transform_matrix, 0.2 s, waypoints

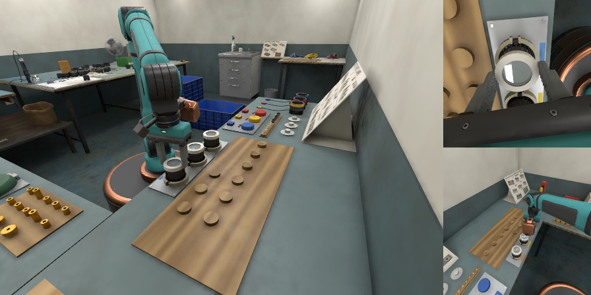R 372 -512 65, 0 0 -100, -98 17 0, 59. Camera 586 -986 391, -13 86 -49, 99 14 -2
matrix: -0.175 -0.985 -0.002 0.372 -0.985 0.175 0.001 -0.512 0.000 0.002 -1.000 0.065; gripper: 0.059

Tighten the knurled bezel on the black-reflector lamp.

matrix: -0.676 -0.737 -0.002 0.372 -0.737 0.676 0.003 -0.512 -0.001 0.004 -1.000 0.065; gripper: 0.049
